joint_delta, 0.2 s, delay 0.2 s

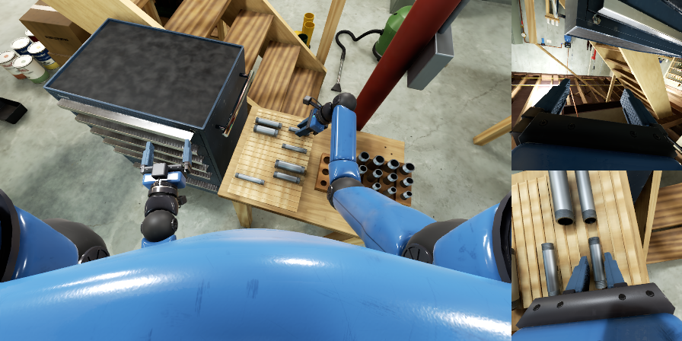R joints 9 25 70 29 -90 101, 614 -187 849, 15 48 -87, 95 -30 0, 30. L joints 5 -44 143 2 -12 -2, 398 244 1078, 99 9 -5, -9 100 0, 94. Torso joints 698. Base. Head 0 66. Camera 90 0 1601, 41 0 -91, 0 -100 0

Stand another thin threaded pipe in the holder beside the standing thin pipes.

R500499499500505503483 L499500500498500502500 B500500500
